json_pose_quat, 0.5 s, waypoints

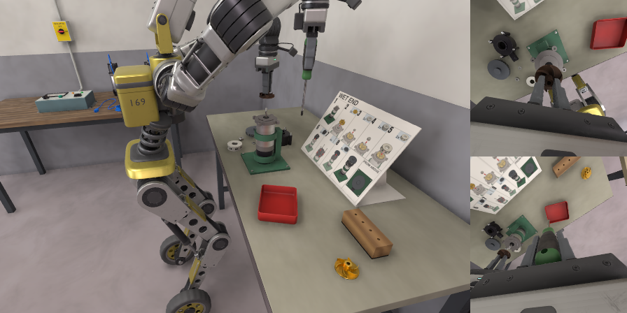R 374 -314 449, -1 0 -100, -50 -87 1, 32. L 386 -48 314, 0 0 -100, -73 -69 0, 17. Base. Camera -27 -910 565, 27 83 -49, 95 -32 -2
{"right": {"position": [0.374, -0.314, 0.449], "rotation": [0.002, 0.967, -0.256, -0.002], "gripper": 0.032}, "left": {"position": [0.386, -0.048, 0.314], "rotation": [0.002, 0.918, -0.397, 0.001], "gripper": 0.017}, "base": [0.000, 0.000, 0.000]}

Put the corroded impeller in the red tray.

{"right": {"position": [0.373, -0.314, 0.449], "gripper": 0.023}, "left": {"position": [0.386, -0.049, 0.318], "rotation": [0.002, 0.918, -0.397, 0.002], "gripper": 0.000}, "base": [-0.005, 0.000, -0.016]}
